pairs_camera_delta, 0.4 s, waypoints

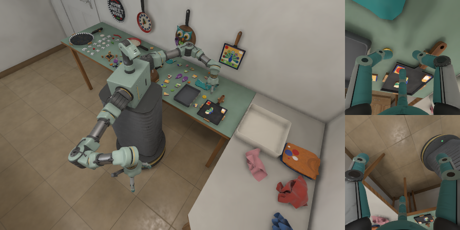R -198 315 906, -5 59 80, 2 -80 60, 142, tips 0 -82 147, 71 41 147, -71 41 147. L 341 -219 1492, 3 63 77, 92 -32 23, 49, tips 0 33 147, 28 -16 146, -28 -16 146. Base. Camera 1128, 5 -60 -80

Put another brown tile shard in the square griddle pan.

R: position x=+0 y=+0 z=+0 index index_x=+0 index_y=+0 index_z=+0 middle middle_x=+0 middle_y=+0 middle_z=+0 | L: position x=-68 y=-92 z=+64 rotation rx=+4.6 ry=-26.4 rz=-25.3 grip=+1 thumb thumb_x=+0 thumb_y=+0 thumb_z=+0 index index_x=+0 index_y=+0 index_z=+0 middle middle_x=-1 middle_y=+0 middle_z=+0 | base forward=+0 left=+0 turn_left=+0.0
